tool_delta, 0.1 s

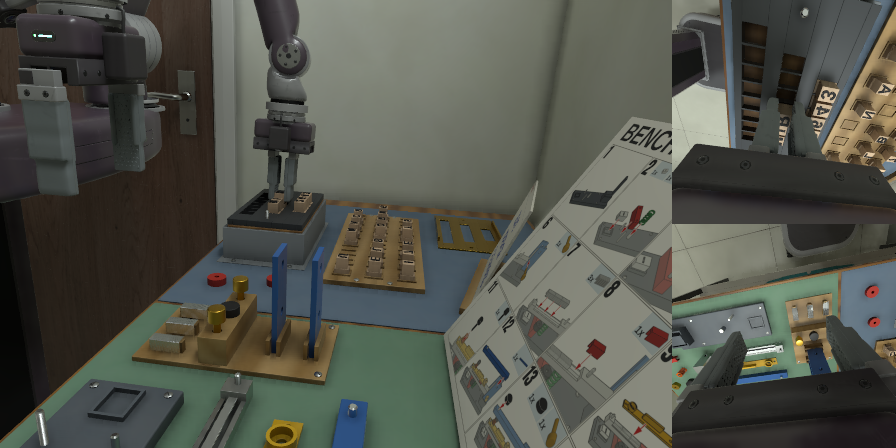R -210 93 426, 0 100 0, 14 0 99, 94. L -85 204 807, -5 100 -5, 99 4 -14, 16. Base. Camera 292, 2 30 95, 100 -5 0

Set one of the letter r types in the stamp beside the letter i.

R500500500 L499499505497505500484 B500500500
